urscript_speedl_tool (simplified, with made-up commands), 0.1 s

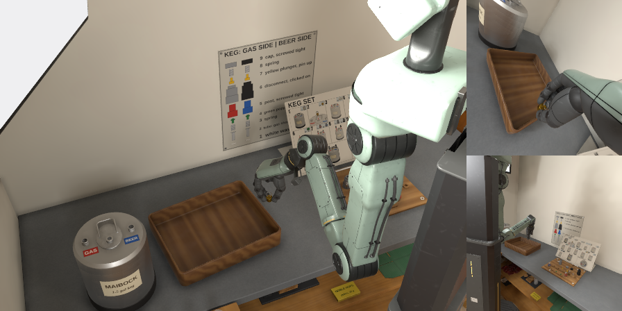R 88 1148 1171, 2 100 0, -90 1 43, 12, tips 20 41 148, 31 72 150, 8 73 150, -14 51 68. Base. Camera 2115, -2 64 77, 100 3 0

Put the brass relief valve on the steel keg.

speedl(in_tool([0.164, 0.159, -0.050, -0.04, 0.00, -0.49]), a=5)
rq_move(254)
set_thumb([0.000, 0.000, 0.000])
set_index([0.000, 0.000, 0.000])
set_middle([0.000, 0.000, 0.000])
set_ring([0.000, 0.000, 0.000])
set_base([0.000, 0.000, 0.00])
